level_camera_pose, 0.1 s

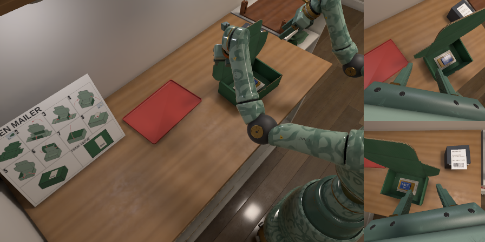R 430 733 998, -49 85 20, 41 1 91, 60. L 166 733 809, 0 88 48, 100 0 1, 59. Base. Camera 989, 0 81 59, 100 0 0
R607683499451585520541501591060 L541683452500588548600500501059 B500500500

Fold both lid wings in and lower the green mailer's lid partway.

R604683510447584511522501598060 L538683456498584554600501502059
